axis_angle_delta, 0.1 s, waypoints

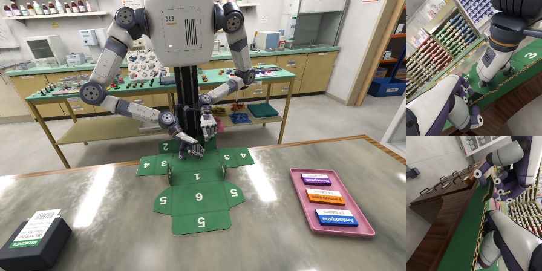R 351 -19 3, 53 -3 -84, 9 100 2, 30, tips 15 16 107, 16 79 108, 7 44 74, -10 40 66, -21 39 59. L 275 64 45, 38 -1 -93, -93 2 -38, 14, tips 17 -26 106, 17 -67 107, 6 -45 64, -10 -41 58, -22 -41 52. Base. Camera 1041 -15 569, -84 7 -53, 12 99 -5

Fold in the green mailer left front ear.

right position: -0.1 -0.1 -1.4; rotation: 0.95 0.18 -0.27 1.4; gripper: 3.4; thumb: 1.3 -0.4 0.0; index: 0.0 -0.1 -0.1; middle: 0.0 0.0 -0.1; ring: 0.0 0.0 0.0; little: 0.1 0.0 0.0
left position: 0.0 -0.1 -0.1; rotation: 0.39 0.91 -0.17 0.2; gripper: 1.0; thumb: 0.1 -0.2 0.0; index: 0.0 0.4 0.0; middle: 0.0 0.0 0.1; ring: 0.0 0.0 -0.1; little: 0.1 0.1 0.1
base: 0.0 0.0 0.0
